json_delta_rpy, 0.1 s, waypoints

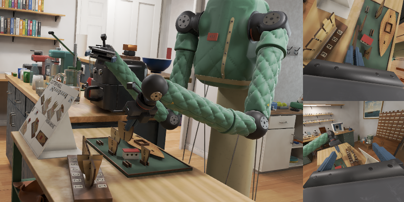R 679 -309 395, 78 63 -7, 63 -76 15, 110. L 840 55 168, -15 -60 -79, -97 23 0, 5. Base. Camera 1767 903 466, -77 -62 -15, -64 76 9

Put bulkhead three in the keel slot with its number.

{"right": {"position": {"x": 0.0, "y": -0.5, "z": -0.2}}, "left": {"position": {"x": 27.7, "y": -3.4, "z": 22.9}, "rotation": {"roll": 0.0, "pitch": -0.3, "yaw": 13.0}, "grip": 0.00}, "base": {"forward": -0.1, "left": -0.4, "turn_left": 0.0}}
